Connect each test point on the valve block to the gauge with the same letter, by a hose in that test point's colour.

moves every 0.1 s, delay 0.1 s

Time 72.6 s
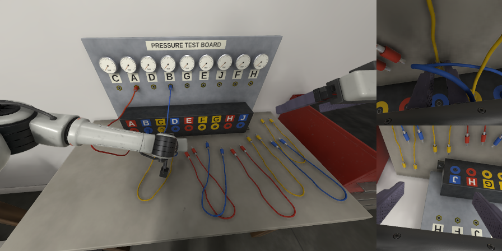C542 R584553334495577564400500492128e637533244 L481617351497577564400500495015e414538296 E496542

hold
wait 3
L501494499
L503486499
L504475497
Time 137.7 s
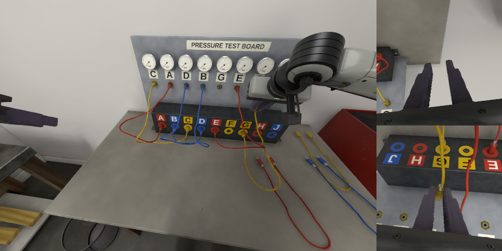C542 R559564353516577562403501524014e617526284 L400556320495577564400500493026e362533221 E496542

R459489526501494501500
R465494530501495501500
R473499532
R481503534501498500500
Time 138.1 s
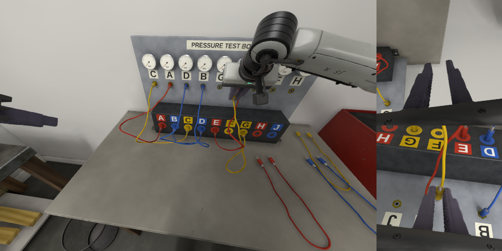C542 R541559365510577563401500515014e603522296 L400556320495577564400500493026e362533221 E496542

R486505533
R491505525
R495504516
R498502508
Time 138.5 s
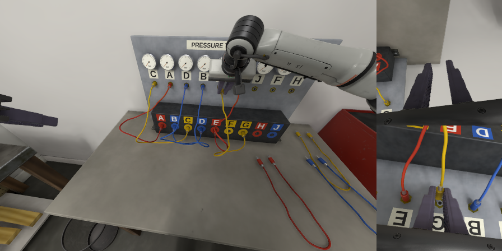C542 R534561378509577563401500513014e594523301 L400556320495577564400500493026e362533221 E496542

hold
hold
hold
R500500501498500500500
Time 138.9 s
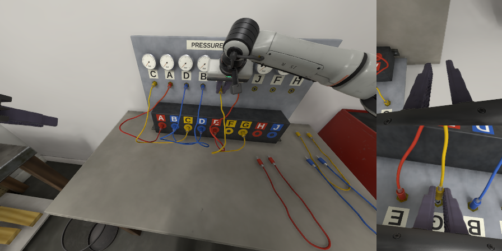C542 R534561380509576564401500513014e593523302 L400556320495577564400500493026e362533221 E496542

R500500502497500501500
R500499502496500501500
R500499502496500501500
R499500502495500501500
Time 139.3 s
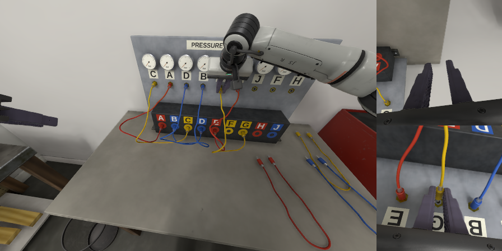C542 R534561381508580560401500513014e592523302 L400556320495577564400500493026e362533221 E496542

R500500503495501500500
R501500506497501500500
R501500508498500500500
R501500508
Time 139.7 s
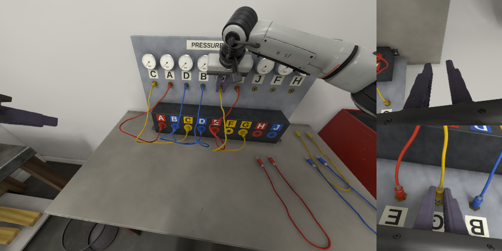C542 R534561382508583555401500514014e589522303 L400556320495577564400500493026e362533221 E496542

R502500509
R502501507
R502501506
hold
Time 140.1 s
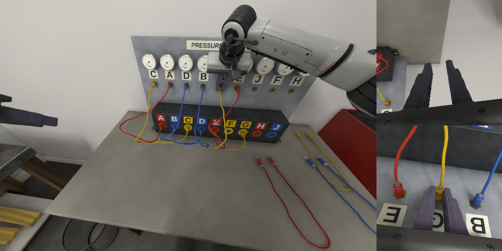C542 R534561384508584554401500514014e587522304 L400555320495577564400500493026e362533221 E496542

hold
R502501508
R503500513
R503500516
R504500519
R504500522
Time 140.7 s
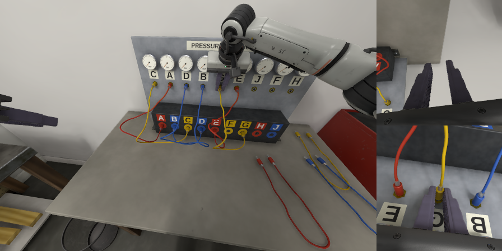C542 R534561386508585552401501514014e585522306 L400555320495576564400500493026e362533222 E496542

R504500521
hold
hold
hold
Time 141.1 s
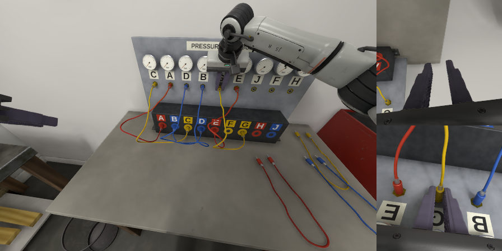C542 R534561387508586550401501513014e583522307 L400555320495576564400500493026e362534222 E496542

hold
R503500515
R503500509
R502501504
R501501501
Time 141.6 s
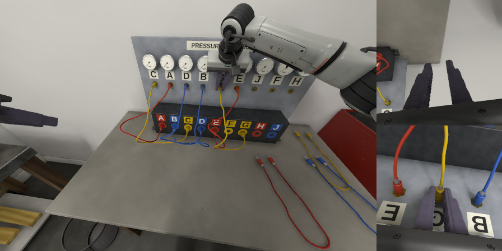C542 R534561386508585552401501513014e585522305 L400555320495577564400500493026e362533222 E496542

R501500501
hold
R501500501
hold
R501500500501500500512
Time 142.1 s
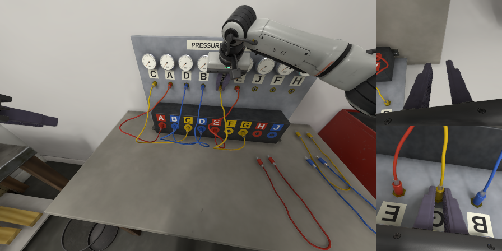C542 R534561386507584554401500513014e586522304 L400556320495577564400500493026e362533221 E496542

hold
hold
hold
hold
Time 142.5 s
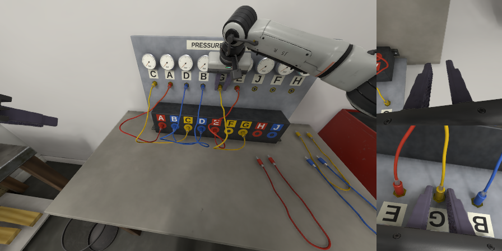C542 R534561386507584554401500513026e587522304 L400556320495577564400500493026e362533221 E496542

R498496495501501500500
R498491489503500500500
R499485477505500499500
R501482466507500499500
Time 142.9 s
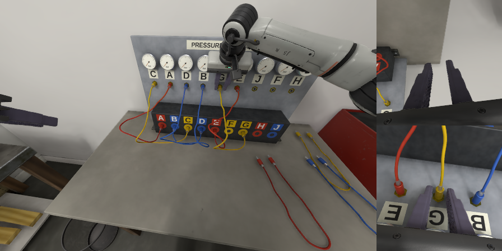C542 R534559383508582556401500514026e588521303 L400556320495577564400500493026e362533221 E496542

R508489459506499499500
R517500455503498499500
R524509455501498500500e538503476
R527514456500497500500
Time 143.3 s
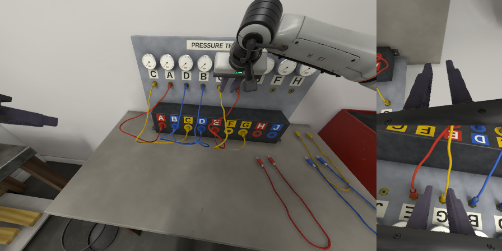C542 R537555367508577564401500512026e600520297 L400556320495577564400500493026e362533221 E496542

R528519458498497500500
R529524460497497500500
R529530464496496500500
R529534468494495500500
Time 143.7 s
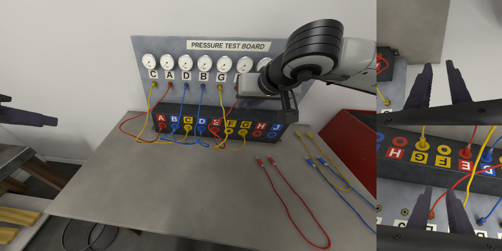C542 R550562349505577564400500508026e617525284 L400555320495577564400500493026e362533221 E496542

R528539474492495500500
R527542478491494500500
R526544481491493500500
R526544482491493499500
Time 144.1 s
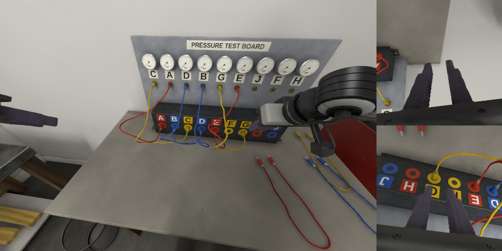C542 R562579337500583556400500499026e630532267 L400555320495577564400500493026e362533221 E496542

R524542483491494499500
R521537485492495500500
R516527488494496500500
R510516493496497499500
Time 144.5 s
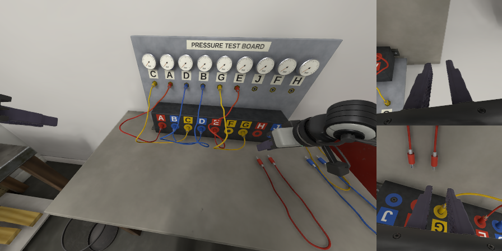C542 R572597329495589545401500490026e635536253 L400555320495577564400500493026e362533221 E496542

R505507497
R501502499
hold
hold
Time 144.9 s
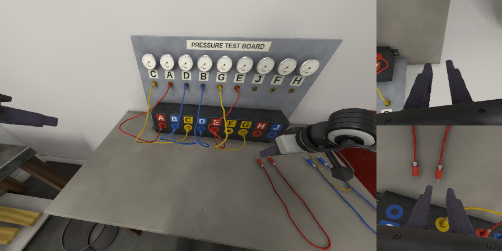C542 R575601327495591541401500487026e636537250 L400555320495577564400500493026e362533221 E496542

R500504500502500501500
R501509499505499501500
R503519496506499501500
R503527494507499501500
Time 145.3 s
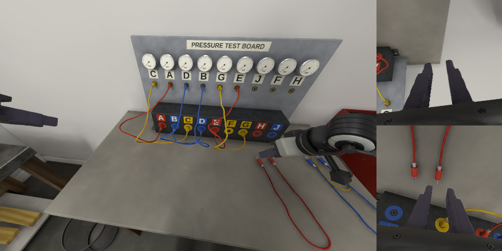C542 R575603327494589545401500486026e636537248 L400555320495577564400500493026e362533221 E496542

R502524497508500501500
R501516502508500501500
R500511504508500501500
R499509504507500501500
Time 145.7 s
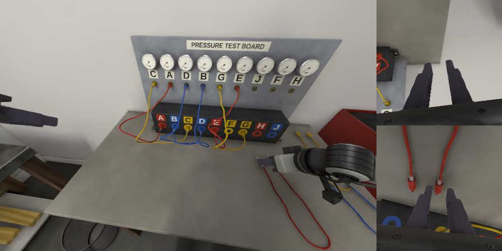C542 R576613326492584554401500486026e637537243 L400555320495577564400500493026e362533221 E496542

R499507504507500501500
R499506504506500501500
R500505502504500501500
R500504501
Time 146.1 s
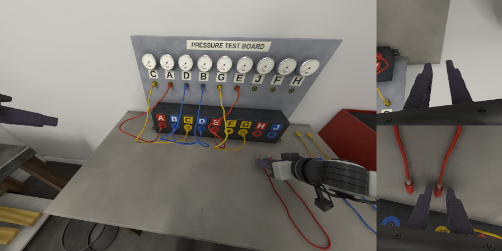C542 R576617328491577563401500486026e637538242 L400555320495577564400500493026e362533221 E496542

hold
R500501500
R500501500500500500474
hold
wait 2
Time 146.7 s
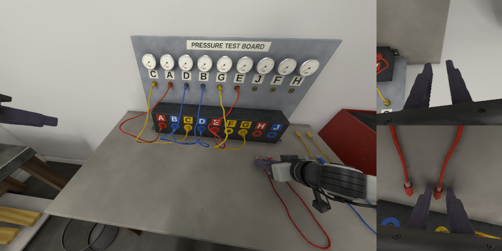C542 R576618328491576564401500486026e637538242 L400555320495577564400500493026e362533221 E496542

hold
hold
hold
hold
R499499499498500500500
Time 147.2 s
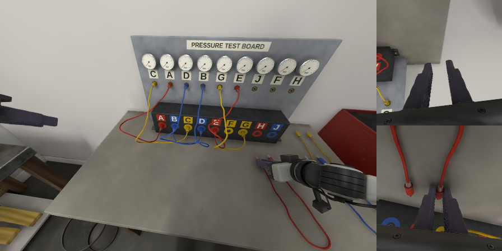C542 R576618328491576564401500486014e637538242 L400555320495577564400500493026e362533221 E496542

R500496498495501500500
R502490497492503499500
R502485496490505499500
R502479502491508499500
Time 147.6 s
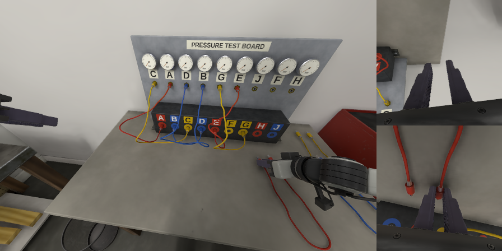C542 R577616327493581559401500488014e637538243 L400555320495577564400500493026e362533221 E496542

R503476512495511499500
R503479523502512499500
R503485530509511499500
R504491535511509499500e495501522
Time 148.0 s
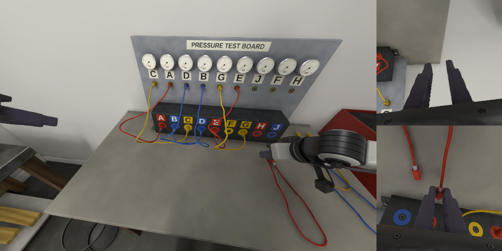C542 R577606332502585553400500503014e636538251 L400555320495577564400500493026e362533221 E496542

R505496535510507500500
R504499528506504500500
R502502517
R501501507
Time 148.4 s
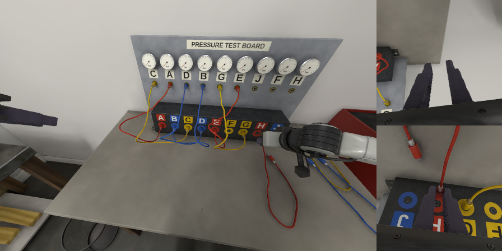C542 R579604346508577563401500513014e633539259 L400555320495577564400500493026e362533221 E496542

hold
R500500500
hold
hold
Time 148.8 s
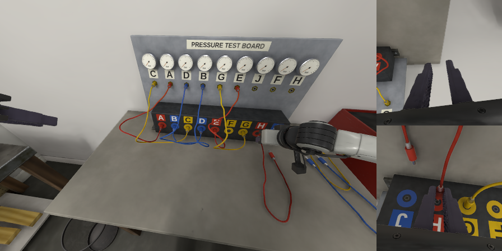C542 R579604348508577564401500514014e633539260 L400555320495577564400500493026e362533221 E496542

R501500503
R501500506
R501500508
R501500509
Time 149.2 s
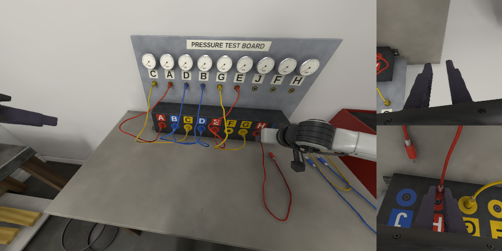C542 R580604350508577563401500513014e632539261 L400555320495577564400500493026e362533221 E496542

R501500509
R501500509
R502499510
R503499513501501499500
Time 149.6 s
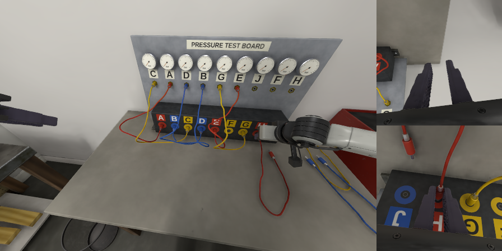C542 R580604353508577563401500513014e631539263 L400555320495577564400500493026e362533222 E496542

R503499516
R503498517
R504498519
R504498521
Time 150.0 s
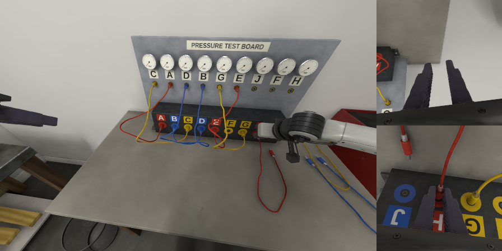C542 R580605355509579561401501514014e630540267 L400555320495576564400500493026e363533222 E496542

R504498521
R504498518
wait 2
R503499512
R502499507
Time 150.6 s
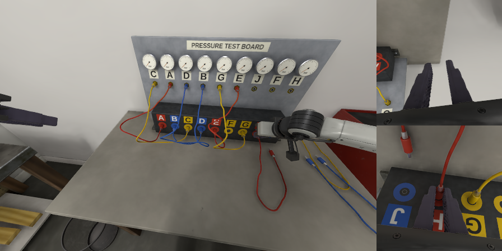C542 R580604356509579561401501514014e630540267 L400555320495576564400500493026e363533222 E496542

R501499503504500500500
R500499500
R500499500
hold
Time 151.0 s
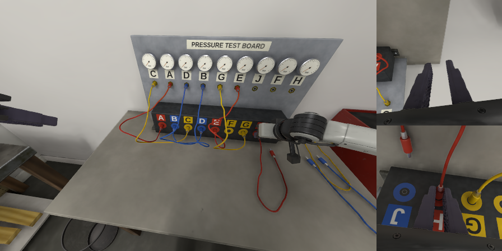C542 R580604355509577563401500514014e631540265 L400555320495577564400500493026e362533221 E496542

R501499500 L500500500
R500499500
R500499500501501500512
hold
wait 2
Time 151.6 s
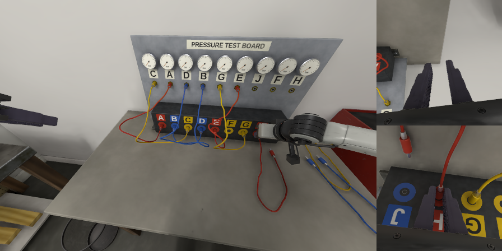C542 R580604355509577563401500514014e631540264 L400555320495577564400500493026e362533221 E496542

R500500499500500500500
hold
R500500499
R500496497
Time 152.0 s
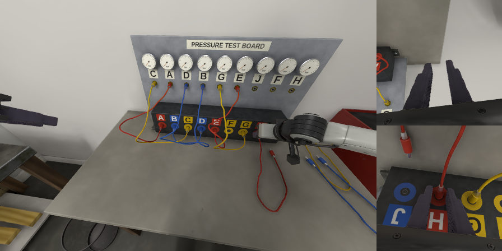C542 R580604355509577564401500514026e631540264 L400555320495577564400500493026e362533221 E496542

R499491493
R499484486
R503481478500499500500
R513488473500497500500
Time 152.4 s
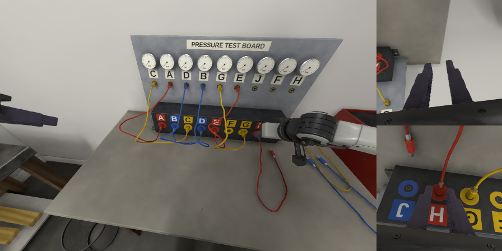C542 R580599350509577564401500514026e632539262 L400555320495577564400500493026e362533221 E496542

R524499471500496500500
R527508473500496500500
R524511478500496500500
R517509486
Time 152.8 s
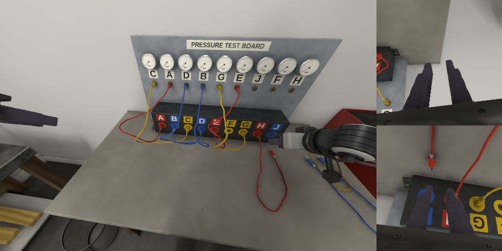C542 R590599339505576564400500508026e637537244 L400555320495577564400500493026e362533221 E496542

R511506492
R506504496499499500500
hold
hold
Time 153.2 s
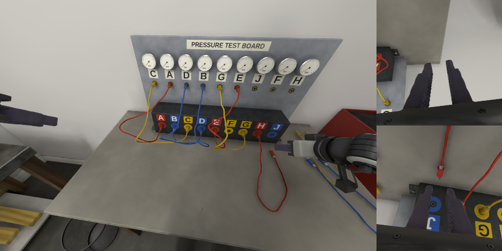C542 R594601335504577564400500506026e638536235 L400555320495577564400500493026e362533221 E496542

hold
R500504501
R500510501
R500519501
